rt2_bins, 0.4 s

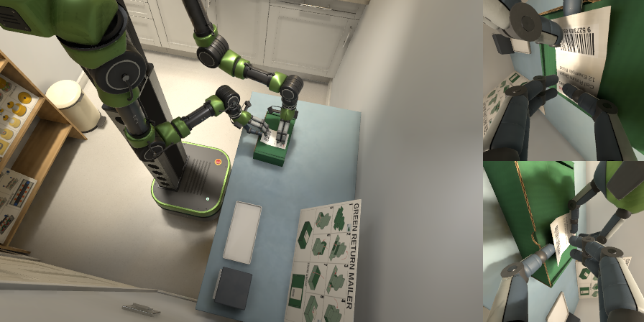R 433 4 1001, 85 -9 -52, 52 -6 86, 21, tips 0 -22 146, 12 17 146, -12 17 146. L 517 -5 986, -1 -72 -69, 13 69 -72, 6, tips 0 7 142, 12 -16 147, -12 -16 146. Base. Camera 476 -634 2105, -8 40 -91, 97 22 1

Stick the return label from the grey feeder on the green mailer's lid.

0 127 128 129 128 128 128 222 128 130 128 128 128 128 128 128 128 126 128 126 128 128 128 157 128 128 128 128 128 128 128 128 128 128 128 128
